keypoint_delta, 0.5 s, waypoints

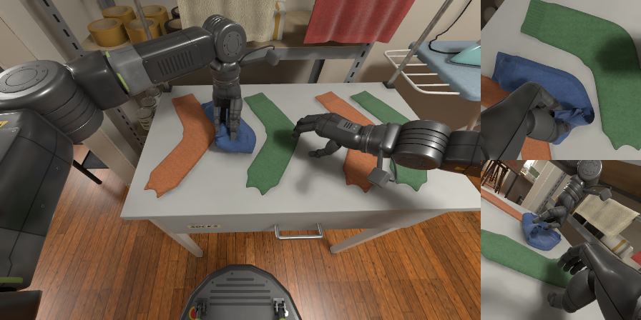R 171 389 320, -35 89 29, -68 -45 58, 47, tips 15 16 125, 21 78 125, 4 78 125, -12 78 122, -28 80 110. L -19 382 350, -2 74 -67, -2 -67 -74, 3, tips 15 -33 125, 22 -50 126, 4 -52 126, -13 -47 122, -27 -49 109. Base. Head 0 46. Camera 1253, 0 82 57, 100 0 0

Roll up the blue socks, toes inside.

R500500500t500500500i500501500m500500500r500499500l500500500 L499520531502478482502475471t504461481i497521490m501511493r500500500l500499500 B500500500
